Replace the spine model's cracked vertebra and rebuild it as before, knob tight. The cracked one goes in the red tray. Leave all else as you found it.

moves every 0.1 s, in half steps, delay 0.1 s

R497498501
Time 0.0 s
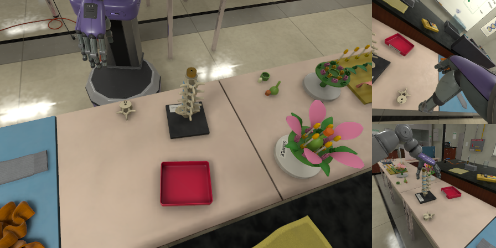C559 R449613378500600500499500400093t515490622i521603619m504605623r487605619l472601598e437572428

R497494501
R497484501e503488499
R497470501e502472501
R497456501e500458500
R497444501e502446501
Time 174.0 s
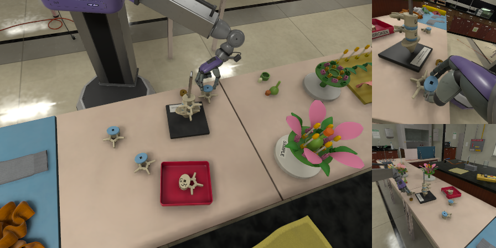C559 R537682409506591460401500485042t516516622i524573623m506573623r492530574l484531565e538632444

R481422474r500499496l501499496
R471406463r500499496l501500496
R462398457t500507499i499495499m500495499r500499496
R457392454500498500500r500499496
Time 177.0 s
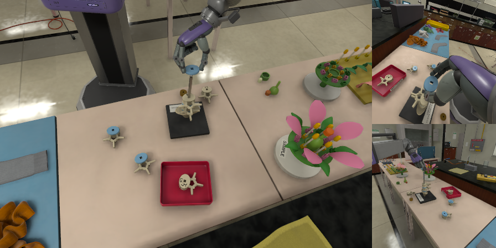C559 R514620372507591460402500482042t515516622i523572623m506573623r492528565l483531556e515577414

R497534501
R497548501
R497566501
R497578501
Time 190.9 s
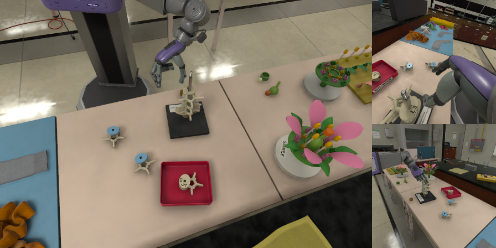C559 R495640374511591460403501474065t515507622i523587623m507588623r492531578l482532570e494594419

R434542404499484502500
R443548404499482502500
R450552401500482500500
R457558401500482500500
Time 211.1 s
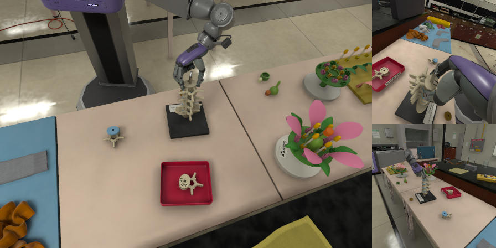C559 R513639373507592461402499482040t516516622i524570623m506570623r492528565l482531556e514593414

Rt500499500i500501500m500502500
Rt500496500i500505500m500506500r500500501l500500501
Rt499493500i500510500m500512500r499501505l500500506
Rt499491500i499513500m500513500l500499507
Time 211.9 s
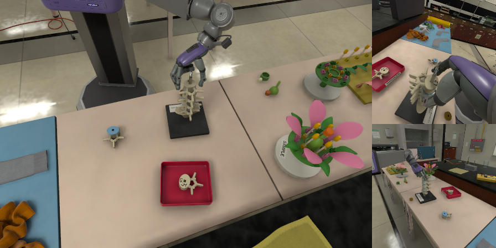C559 R513639373507592461402499482066t515506622i524587623m506587623r491530574l483531565e514593414

R494484519r500501503l500500505
R484480535
R471482550r500500502l500501502
R449500549l500501502
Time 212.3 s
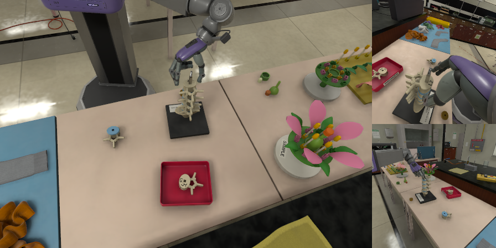C559 R511636378507592461402499482065t515507622i524588623m506587623r491531578l482531569e512591419

R427528531
R409554503500502500500
R399568481500504500500l500501501
R399568465500504500500
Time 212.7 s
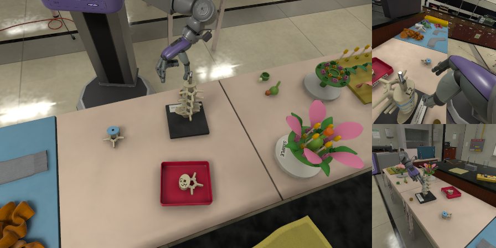C559 R498643381507592460402500482065t515508622i524588623m506587623r491531579l482532570e501595423

R397566456500504500500
R397564451500504500500
R398560449500504500500
R399558446500504500500
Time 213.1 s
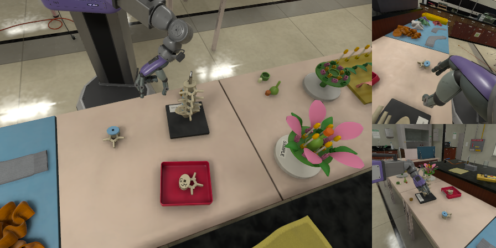C559 R479656373506592460401500485065t515508622i524588623m506587623r491531579l482532570e485606417

R398558443
R397556442498504499500
R397554442
R402552445
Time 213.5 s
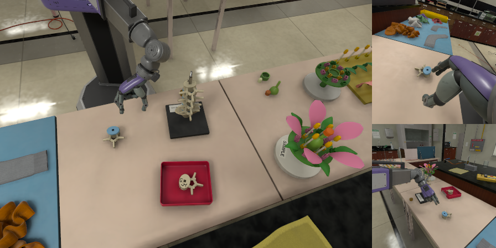C559 R460667362506591460401500487065t515508622i524588623m506587623r491531579l482532570e469615408

R408550445500502500500
R425546457
R450536471
R472524485
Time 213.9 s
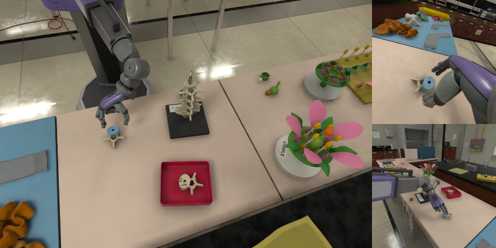C559 R444677353506592460401501488065t515508622i524588623m506587623r491531579l482532570e455623400

hold
hold
hold
R500508500
R498518499
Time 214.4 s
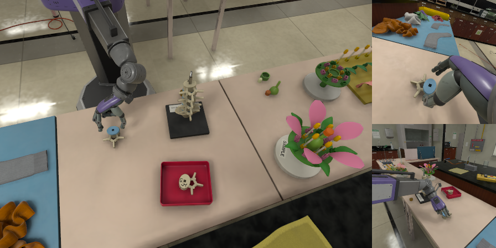C559 R442679351505591460401501488065t515508622i524588623m506587623r491531579l482532570e452626398

R498526499500498500500
R497524501
R499514502
R499506502
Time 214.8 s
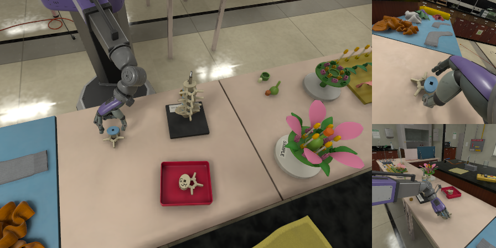C559 R442683351506591460401500487065t515508622i524588623m506587623r491531579l482532570e452630398

hold
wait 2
Rt500504500i500497500m500497500
Rt500507500i500493500m500493500
Rt500510500i500490500m500490500
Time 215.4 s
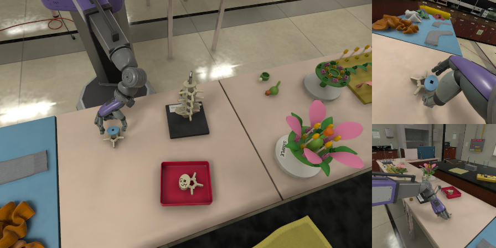C559 R442684351506591460401500487062t515509622i524586623m506586623r491531579l482532570e452631398

Rt500510500i500489500m500489500
Ri500489500m500489500
Rt500505500i500495500m500494500
Rt500497499i500499500m500498499r500500499
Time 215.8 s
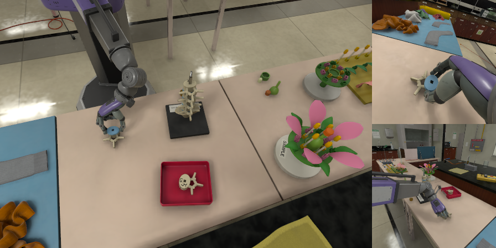C559 R442684351506591460401500487043t515516623i524575623m506575624r491531579l482532570e452631398

Rt500503498i499499499m500498498r500499497l501500498
Rt501509498i499496499m500496498r500499496l501499496
Ri499495500r500499496l502499496
R497490501t501511498i500492499m500493499r500499496l502499496
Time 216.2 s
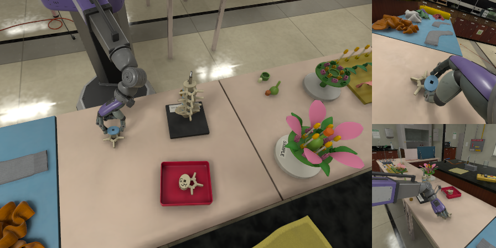C559 R442684351506591460401500487043t515516622i523574623m506574623r491531576l482532568e452631398

R499476502t500511498r500499496l502500496
R511456505t500512498i500491499m500492499r500499496l501499496
R531438510t500513498i499493499r500499496l501499496
R552422517500498500500r500499496l500499496
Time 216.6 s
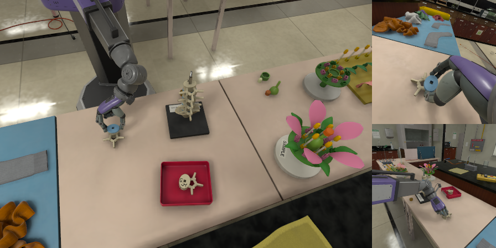C559 R443679352506591460401500487042t515516622i524573623m507573623r492530572l484531562e453628398

R565412521
R573406524t501513498r500499496l500500498
R575402523500498500500r500499496l500501498
R574402525
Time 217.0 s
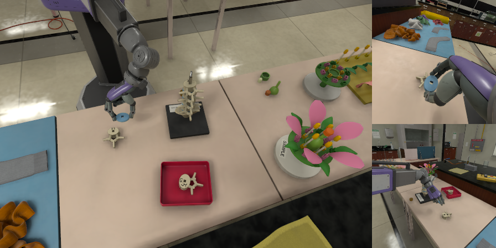C559 R457660356506591460401500486042t515516622i524572623m507573623r492528568l483530558e465611402

R574400525r500500496
R573402524498498499500
R572402521
R573404522
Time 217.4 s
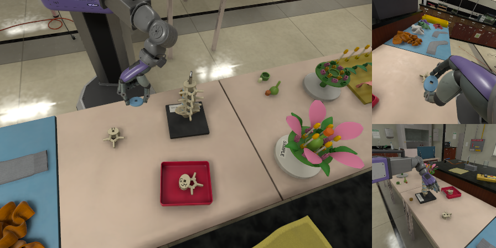C559 R470644360506591460401500485042t515516622i524572623m507573623r492528565l483531557e474599405

R577404524500498500500
R581408525
R584414527500498500500
R592424529501498498500
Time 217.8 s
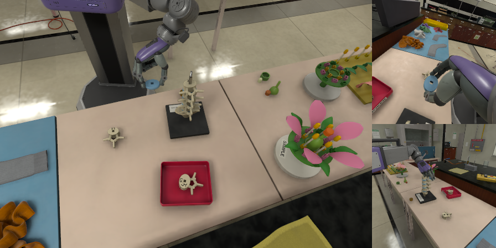C559 R485627364506591460401500484042t515516622i524572623m507573623r492528565l483531557e487585408

R601436530
R602456531500498500500
R601478530
R580502523
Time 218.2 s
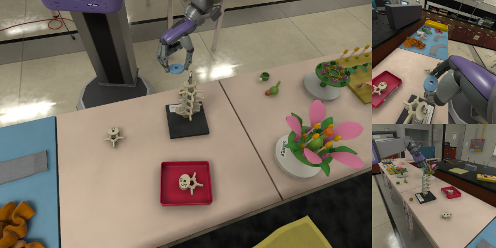C559 R504616370507591460401500483042t515516622i524572623m507573623r492528565l483531557e504574412

R553518515t501509499i500495500m500495499r500501498
R527520508
hold
hold
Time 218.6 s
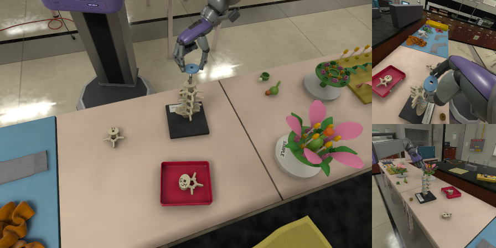C559 R513619373507591460401500483042t515515622i524572623m507573623r492529564l483531557e515576414

R497498501
hold
R497500501501498498500
R496502500
R494506499498496499500
R494510499
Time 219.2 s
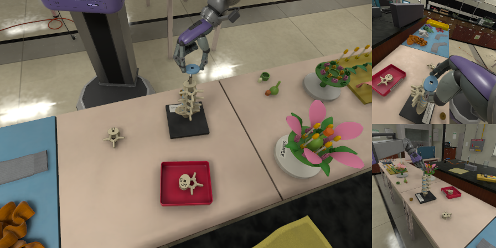C559 R514619373508592460402501482042t515515622i524572623m507573623r492529564l483531557e514576414

R496516500
R497528501
R497540501
R497550501
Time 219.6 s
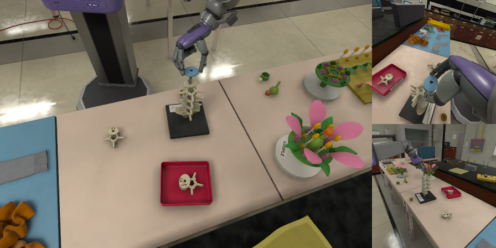C559 R513623373508591460402500481042t515515622i524572623m507573623r492529564l483531557e514579415

R497552501
R497544501
R497530501
R497514501
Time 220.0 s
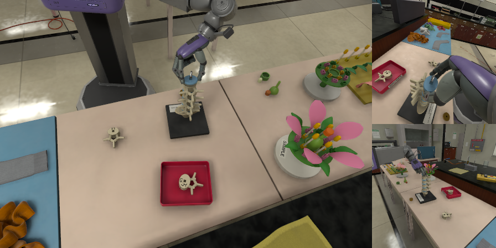C559 R513632373508591460402500481042t515515622i524572623m507572623r492529564l483531557e514588415

hold
hold
Rt501508499i499497499m500497499
Rt500503500i500499500m500499500r500500499
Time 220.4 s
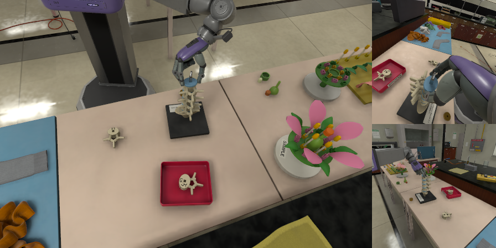C559 R513634373508591460402500481042t515515622i524572623m507572623r492529564l483531557e514589415

Rt500499500i500501500m500501500r500499500
Rr499500500
Rt500499500i500501500m500501500r500500499
Rt500499500i500501500m500501500r500500499
Rt500497500i500503500m500503500
Rt500494500i500508500m500508500r500500503l500500503
Rt500492500i500512500m500512500l500500505
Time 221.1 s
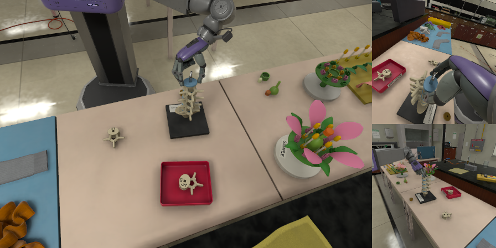C559 R513634373508591460402500481047t516512622i524574623m507574624r492529565l483531557e514589415

Rt499495500r499502509l499501510
Rt499499499m500506499l500500506
Rt499502500i499501500r499501504
R498498504t500503500r500501503l500501502
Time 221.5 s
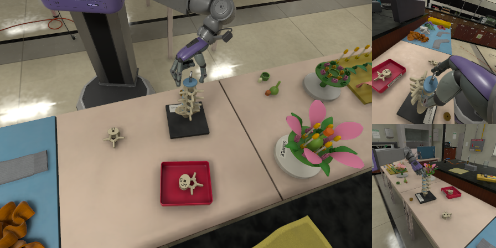C559 R513634373508591460402500481066t515505622i524586623m507586623r492530573l482531565e514589415

R497492512r500501503l500501502
R492484523l500501502
R476478538t500501500r500501502l500501505
R460484545
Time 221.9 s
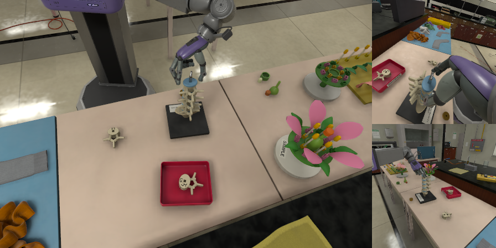C559 R513633374508591460402500481063t515508622i524586623m507587623r492531576l482532567e513588416

R437506537r500500501l500500502
R418530520l500500501
R406552499
R404562483502502501500
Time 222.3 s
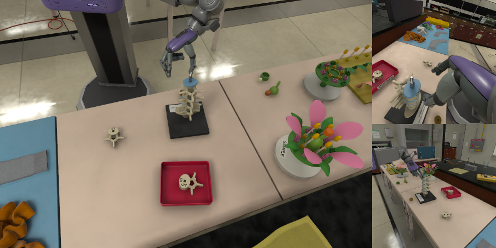C559 R503634381508591459402500481063t515509622i524586623m507587623r492531578l482532570e503589423

R408568471
R411568464
R411570460500502500500
R413568454
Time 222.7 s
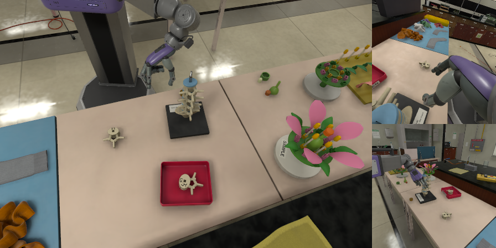C559 R485647377508591460402500481063t515509622i524586623m507587623r492531578l482532570e487599420

R414566452500504500500
R415564451
R415564451
R413564450
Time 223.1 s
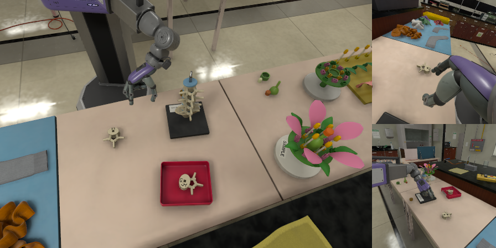C559 R469660368507591460401501483063t515509622i524586623m507587623r492531578l482532570e474610412

R413562450499502502500
R413560450
R418556454500502500500
R426550460
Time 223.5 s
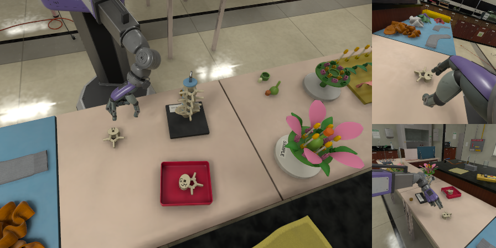C559 R453672358507591460401500484063t515509622i524586623m507587623r492531578l482532570e461621404

R444540473
R464528484
R483514494
R493504497
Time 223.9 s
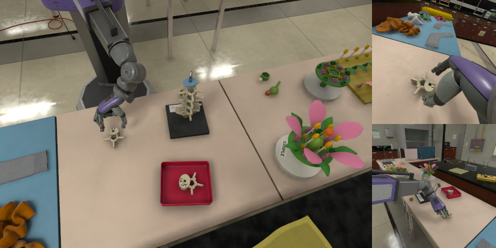C559 R441681352507592460401501484063t515509622i524586623m507587623r492531578l482532570e451628399

hold
hold
R499498502
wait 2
R499498502
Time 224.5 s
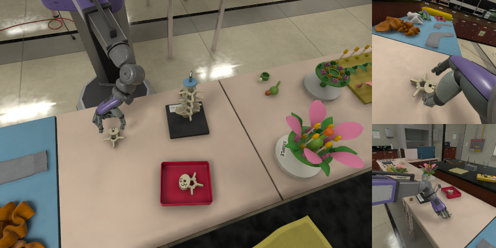C559 R441681351507591460401500484063t515509622i524586623m507587623r492531578l482532570e451628399

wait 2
R499506502
R499516502
R499526502
R498530499
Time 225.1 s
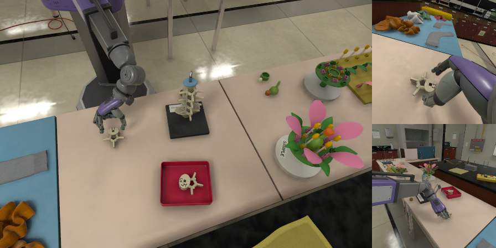C559 R441683352507591460401500484063t515509622i524586623m507587623r492531578l482532570e451629399

R498528499498498499500
R498520499
R499512502
hold
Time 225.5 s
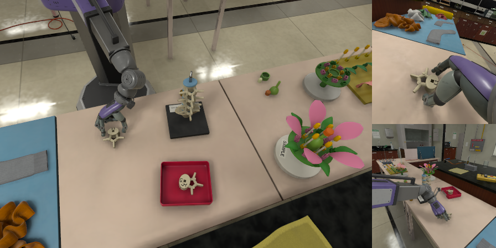C559 R441688351507591459401501483063t515509622i524586623m507587623r492531578l482532570e451634399

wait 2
Rt500502500i500503500m500498501
Rt500505500i500499500m500495500
Rt500509500i500496500m500492500
R497498501t500511500i500491500m500490500
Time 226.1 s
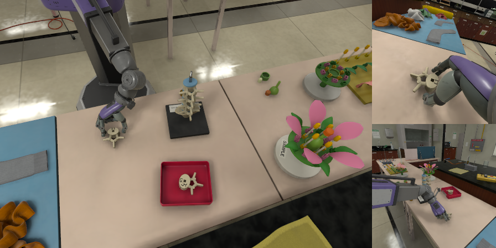C559 R442689351507591459401501483059t515512622i523586623m507584623r492531578l482532570e451635399

Ri500491500m500489500
Ri500492500m500488500
Rt500503500i500492500m500489500
Rt500492500i500492500m499500500
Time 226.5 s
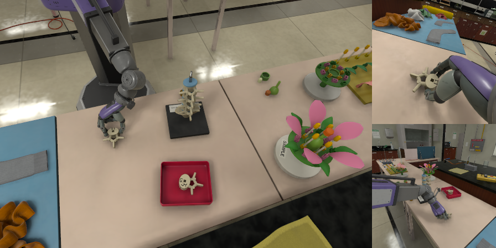C559 R441689351507591459401501483039t515520622i523576623m507572623r492531578l482532570e451635399

Ri500491499
Rt500501499i500496500m500496499
Rt500510498i500496499m500491498r500499497l501500498
Rt501518497i499494499m500488497r500499496l501499496
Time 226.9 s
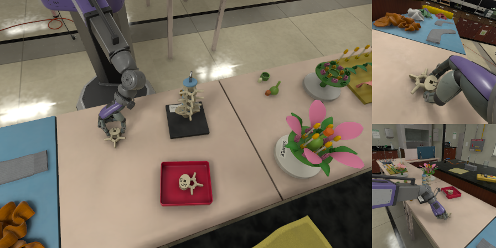C559 R441689351507591459401501483039t515515622i524568623m506569623r492531578l482532570e451635399

R499496502t501512498i499494499m500493498r500499496l502499496
R502486501i499494499r500499496l502499496
R509470504r500499496l502500496
R529452509r500499496l501499496
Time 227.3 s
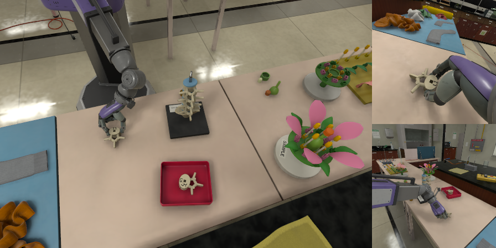C559 R442687351507591459401501483035t515517622i523568623m507567623r492530574l483531565e451634399

R550438516r500499496l501499496
R569422522t500512498r500499496l500499496
R574410525i499494498r500499496
R575402523t501514497i499493498m499494498r500499496
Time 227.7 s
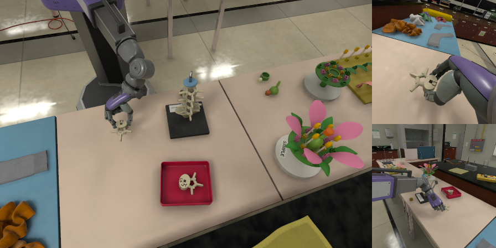C559 R452675355507591459401500484034t515518622i523567623m507566622r492529570l484530560e458625401

R575396523t501516496i499492498m499493497r500499496l500501499
R571396523t502517496r500500496l500501499
R569394522t501519496i499489498m500491497l500501499
R569392522
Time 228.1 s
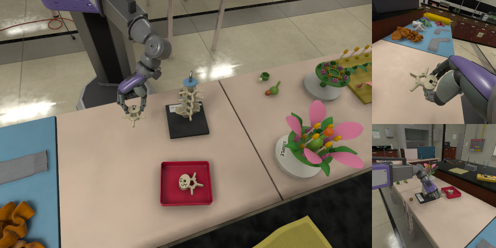C559 R466656359507591459401500484033t515518622i523568623m506565622r492528566l483531557e470610405

R569394522
R571396523r500501498
R573398522
R577400524498498499500
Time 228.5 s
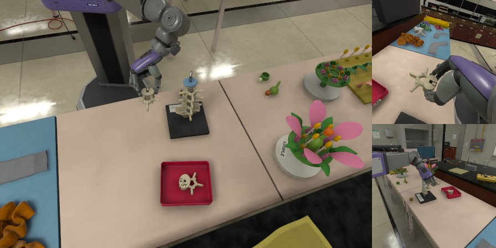C559 R479636363507591460401501484033t515518622i524567623m506565622r492529565l483531557e482593408

R581406524
R591414528
R597428528
R599452529
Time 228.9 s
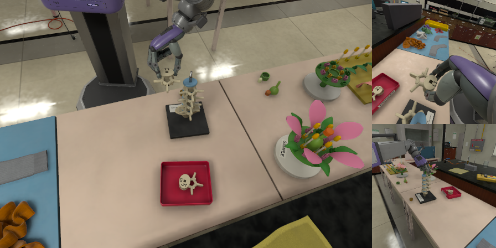C559 R496619368508591459401500483033t515518622i524567623m506565622r492529564l483531557e496578411

R596474526
R574498520
R547512512
R519512506t502517496i499491498m500492498r499500498l501500500
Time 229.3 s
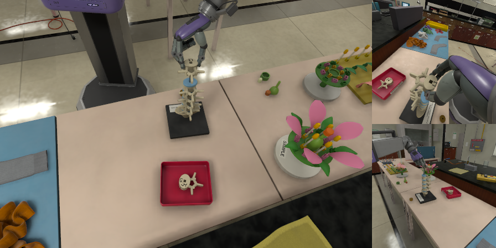C559 R512615372507591459401500483033t515518622i524567623m506565622r492529564l483531557e513573414

Rt502513497i499492498m500494498
hold
hold
Rt501514497r500500499
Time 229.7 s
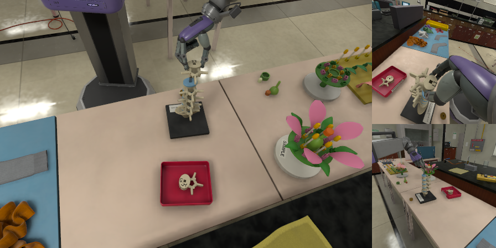C559 R514617373508591459402501483034t515517622i524567623m506565623r492529564l483531556e515574415

hold
hold
R496498498
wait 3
R493500501502492501500
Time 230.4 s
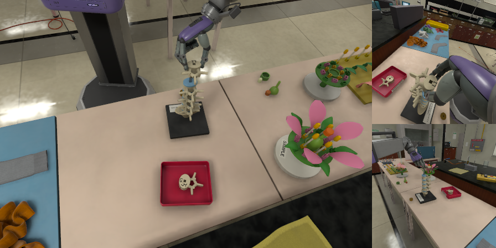C559 R514617373508591459402501483034t515517622i524566623m506565622r492529564l483531556e515574414

R488502501504484500500
R488504503506482501500
R490508502504486500500
R493516501502492501500
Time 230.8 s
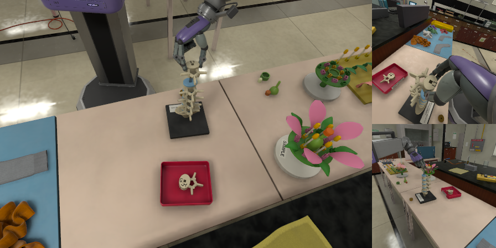C559 R513618373511592462403501474034t515517622i524566623m506565622r492529564l483531556e512574415

R496524500
R497538501
R497548501
R497546501
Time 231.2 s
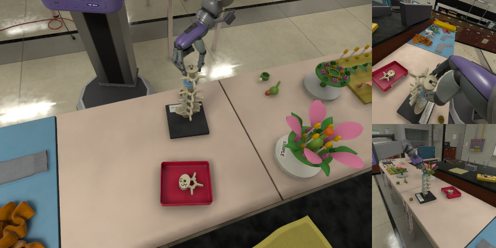C559 R512623373511592463404501472034t515517622i524566623m506565622r492529564l483531556e510578416

R497532501
R497516501t501516497
Rt501515498i499493499
hold
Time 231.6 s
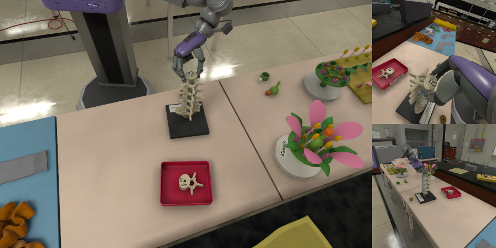C559 R512629373511592463404501472033t515517622i524566623m506565622r492529564l483531556e510584416

hold
Rt500507498i500496499m500497499
Rt500500499i500500499m500499500r500500501l500500501
Rt500499500i500501500m500501500r500500501l500500501
Rr500500499l501500500
Rt500499500i500501500m500501500r500500499l500500499
